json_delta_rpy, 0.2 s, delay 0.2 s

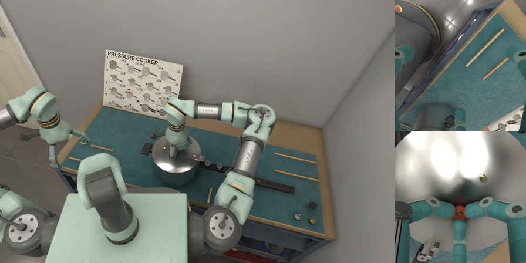R 437 -104 155, 0 0 -100, 95 -31 1, 15, tips 0 -16 133, 13 8 133, -14 7 133. L 381 295 227, 0 0 -100, 57 82 0, 130, tips 0 73 147, 63 -36 147, -63 -37 147. Base. Camera -151 -113 976, 64 -7 -76, -3 -100 7

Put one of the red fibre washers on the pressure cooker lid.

{"right": {"grip": 0.00}}
